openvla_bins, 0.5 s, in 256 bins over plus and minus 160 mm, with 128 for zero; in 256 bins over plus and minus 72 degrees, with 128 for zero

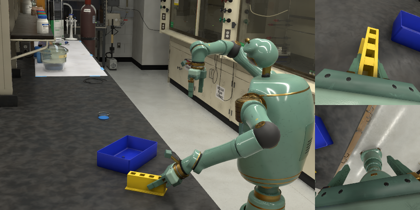R 189 -63 2109, -5 96 27, 49 -21 85, 110. L -20 309 1663, -81 47 36, 27 -25 93, 36. Camera 1666, 5 -96 -27

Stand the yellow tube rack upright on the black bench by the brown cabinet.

128 128 128 128 128 128 255 128 128 128 128 128 128 157
